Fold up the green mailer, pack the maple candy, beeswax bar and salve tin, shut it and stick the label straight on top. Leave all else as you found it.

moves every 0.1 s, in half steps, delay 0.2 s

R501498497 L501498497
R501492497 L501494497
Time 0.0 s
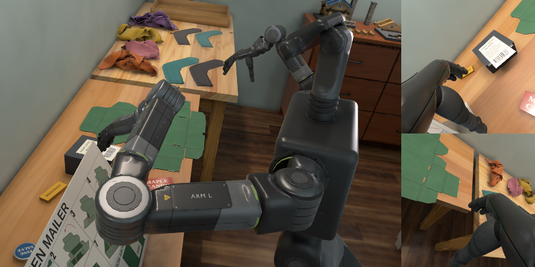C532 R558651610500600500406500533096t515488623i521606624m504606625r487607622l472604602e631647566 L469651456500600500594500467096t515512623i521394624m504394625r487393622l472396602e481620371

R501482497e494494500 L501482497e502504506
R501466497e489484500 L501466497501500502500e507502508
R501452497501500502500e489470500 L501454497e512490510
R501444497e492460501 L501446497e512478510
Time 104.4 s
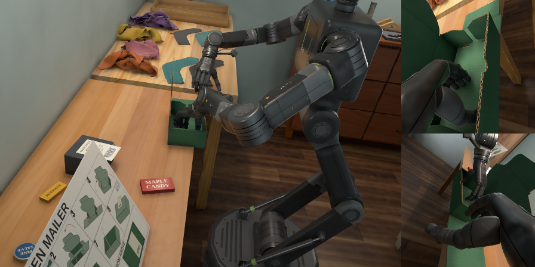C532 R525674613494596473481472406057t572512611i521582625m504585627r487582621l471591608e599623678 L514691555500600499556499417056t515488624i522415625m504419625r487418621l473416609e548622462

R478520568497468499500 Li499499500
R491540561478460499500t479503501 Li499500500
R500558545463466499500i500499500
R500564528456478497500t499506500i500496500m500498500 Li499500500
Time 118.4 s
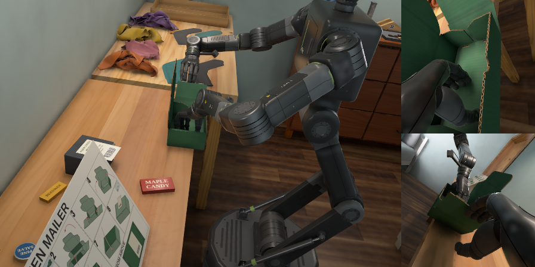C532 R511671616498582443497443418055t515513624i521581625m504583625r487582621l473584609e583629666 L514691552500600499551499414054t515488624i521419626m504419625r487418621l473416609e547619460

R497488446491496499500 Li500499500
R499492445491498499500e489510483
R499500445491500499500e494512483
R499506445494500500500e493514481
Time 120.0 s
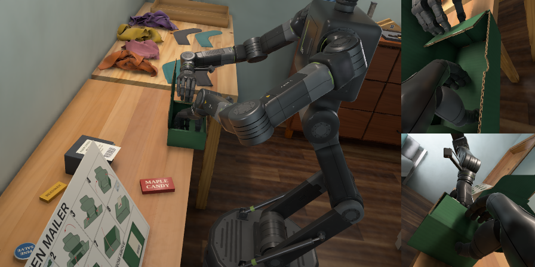C532 R510675586501577436501436423054t515513624i521581625m504582625r487582621l473584609e577637653 L514691552500600499551499414054t515488624i521419625m504418625r487418621l473416609e548619460

R501526485554496501500t500499500i500496500m500495500r500495500l500496500e475464514
R502534489554498501500t500499500i500496500m500495500r500495500l500496500e474466510
R503538490556500502500i500499500m500501500r500495500l500496500e469468503
R502538495552500502500t500508499i500498500m500500499l500496500e470474494
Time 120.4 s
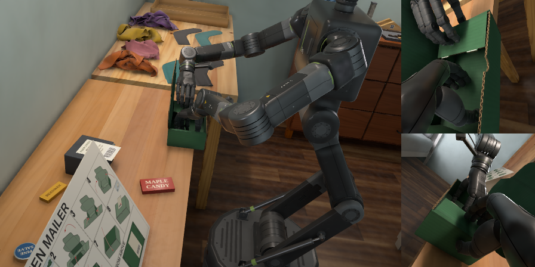C532 R510680584502593462504462407045t515516624i521575625m504577625r487575621l473578609e574632655 L514691552500600499551499414054t515488624i521419625m504418625r487418621l473416609e547619460

R499536498546500504500m500500499
R498530501537500503500i500497500m500498500r500499500l500497500
R499520503526500501500t500505500i500496500m500497501r500498500l500497500
R500512504515500501500i500495500r500498500 Lm499498502
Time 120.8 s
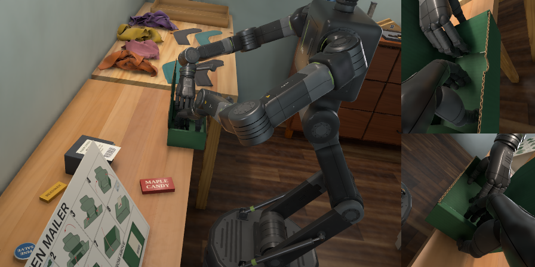C532 R510688584500600496505496400039t515521624i521574625m504576624r487571621l473574609e568627654 L514691552500600499551499414055t515488624i521418625m504418625r487418621l473416609e547619460

R500506506509500501500t500504500m500497500r500497500l500497500 Li501501501
R502502506t500504499i500495499m500497499r500496500l500497500
R500500506t500504499i500495499m500496499r500496500l500496500 Lm500498502
R501500508502496499500m500497500
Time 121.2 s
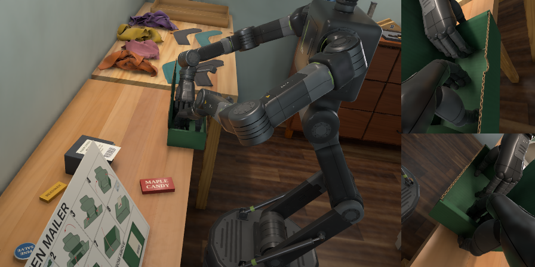C532 R510690586500600506505506400032t515526624i521571625m504573625r487569621l472571609e565626652 L514691552500600499551499414054t515488624i521419626m504419625r487418621l473416609e547619460

R500500511500492500500i500495499r500499500
R500500511500490500500t500504499i500494499m500498500l500499500
Rr501499500 Lm499498501
Ri500493499 Li501501499
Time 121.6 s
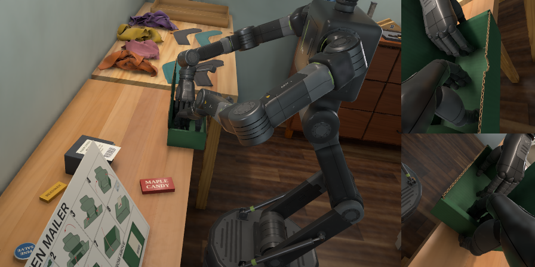C532 R510690586500600506508506401027t515529623i521571625m504570625r487567622l472567609e565625652 L514691552500600499551499414054t515488624i521419626m504418626r487418621l473416609e548619460

Rt500503500i500492499m500497499r500498499
Rt500504499 Lm499499501
Rt500505499i500491498
Rt501506499i500490498m500496499
Rt501507498i500489498
